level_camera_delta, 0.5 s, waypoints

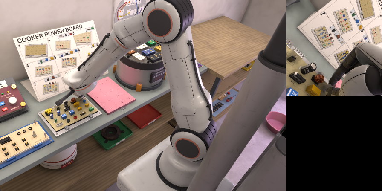R -193 742 844, 20 92 34, -65 -14 75, 0, tips 21 54 176, 23 80 178, 9 64 89, -15 61 80, -31 60 72. Base. Camera 780, 9 64 77, 99 -15 0

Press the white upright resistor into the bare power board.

R500497500500500500500t503505499i501494499m500500500r500500500l501500500 B500500500
